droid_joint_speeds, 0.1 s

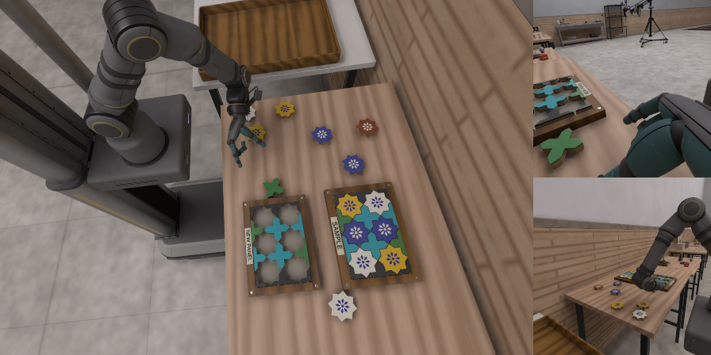R joints 5 34 27 124 117 -83 44, 377 -69 913, 47 -59 -66, -78 -63 1, 56, tips 13 -7 104, 13 86 105, 6 37 62. Torso joints 561. Base. Camera 445 -450 1586, -4 41 -91, 99 -9 -8

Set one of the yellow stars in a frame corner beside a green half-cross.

[-0.31, 0.02, 0.24, 0.10, -0.18, -0.01, 0.03, 0.30, 0.000, 0.000, 0.000, 0.000, 0.000, 0.000, 0.000, 0.000, 0.000, 0.000, 0.000, 0.000, 0.00]
